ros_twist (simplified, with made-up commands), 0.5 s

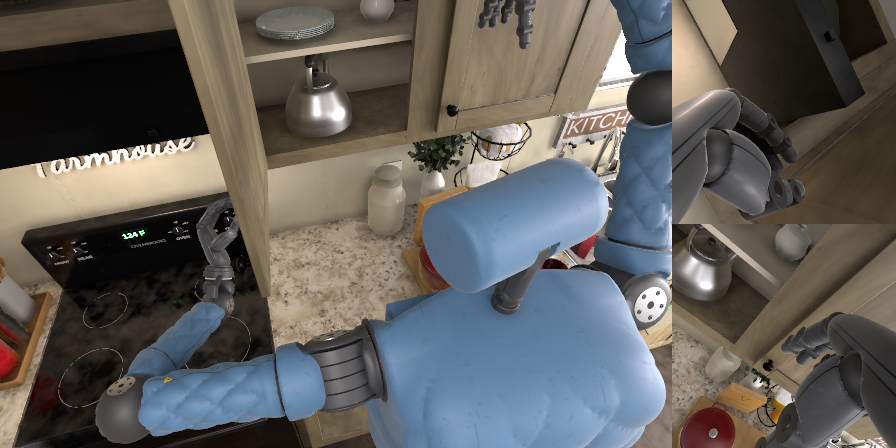R 396 -167 929, 0 0 -100, 100 -1 0, 96, tips 17 -13 122, 29 106 123, 6 107 125, -18 107 121. L 447 388 608, 39 -76 52, -67 -62 -40, 16, tips 17 -30 124, 25 -63 125, 6 -63 124, -14 -64 121. Camera -242 294 1176, 70 -14 -70, -25 -97 -5

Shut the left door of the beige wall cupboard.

right_twist: {linear: {x: 0.001, y: 0.000, z: 0.000}, angular: {x: 0.00, y: 0.00, z: 0.00}}
right_gripper: {position: 0.096}
right_thumb: {thumb_x: 0.000, thumb_y: 0.000, thumb_z: 0.000}
right_index: {index_x: 0.000, index_y: 0.000, index_z: 0.000}
right_middle: {middle_x: 0.000, middle_y: 0.000, middle_z: 0.000}
right_ring: {ring_x: 0.000, ring_y: 0.000, ring_z: 0.000}
left_twist: {linear: {x: -0.009, y: -0.014, z: 0.022}, angular: {x: 0.06, y: -0.02, z: -0.04}}
left_gripper: {position: 0.016}
left_thumb: {thumb_x: 0.000, thumb_y: 0.000, thumb_z: 0.000}
left_index: {index_x: 0.000, index_y: 0.000, index_z: 0.000}
left_middle: {middle_x: 0.000, middle_y: 0.000, middle_z: 0.000}
left_ring: {ring_x: 0.000, ring_y: 0.000, ring_z: 0.000}
